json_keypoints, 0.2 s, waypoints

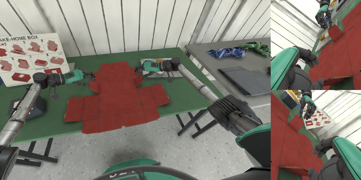R 609 -163 92, 36 41 -84, 17 86 49, 35, tips 16 30 122, 24 80 125, 6 80 125, -10 40 66, -22 39 60. L 606 165 92, 37 -40 -84, -19 85 -49, 36, tips 16 -30 122, 24 -80 126, 6 -81 125, -10 -40 66, -22 -39 60. Base. Head -11 46. Camera 108 -16 560, 63 -14 -77, -20 -98 1
{"right": {"points": [566.6, -212.4, 193.1, 604.9, -186.6, 79.0, 614.0, -139.6, 105.8], "thumb": [16.3, 30.4, 121.6], "index": [23.7, 80.3, 125.4], "middle": [5.9, 80.3, 125.3], "ring": [-10.0, 40.0, 66.0], "little": [-21.6, 39.5, 59.5]}, "left": {"points": [562.1, 212.4, 192.5, 600.6, 188.4, 78.0, 611.1, 140.8, 105.1], "thumb": [16.2, -29.8, 121.5], "index": [23.6, -80.2, 125.5], "middle": [5.8, -81.1, 125.3], "ring": [-9.8, -40.0, 66.3], "little": [-21.6, -39.1, 59.8]}, "base": [0.0, 0.0, 0.000], "head": [-0.199, 0.800]}

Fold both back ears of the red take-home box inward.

{"right": {"points": [567.9, -204.8, 190.6, 605.9, -174.0, 78.3, 614.0, -132.9, 102.8], "thumb": [23.3, 34.9, 120.6], "index": [23.7, 80.5, 125.5], "middle": [5.9, 80.5, 125.3], "ring": [-10.1, 40.1, 65.4], "little": [-21.1, 39.8, 59.6]}, "left": {"points": [565.6, 204.5, 190.4, 603.1, 175.6, 77.4, 612.6, 134.0, 101.9], "thumb": [22.8, -35.0, 121.0], "index": [23.7, -80.7, 125.5], "middle": [5.8, -80.7, 125.2], "little": [-21.2, -39.7, 59.4]}, "base": [0.1, -0.3, 0.001], "head": [-0.201, 0.793]}
